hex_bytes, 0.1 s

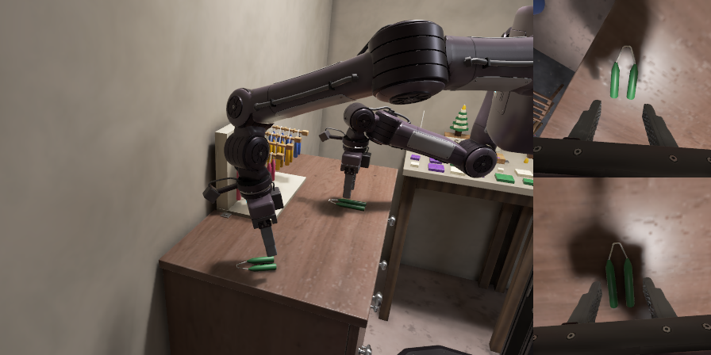R 247 451 972, -1 100 0, 36 0 93, 53. L 18 438 674, 22 97 4, -16 0 99, 53. Base. Camera 501, 1 40 92, 100 -3 0

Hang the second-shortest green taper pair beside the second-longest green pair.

80F80180080080080084C80080080080080080083E800800800
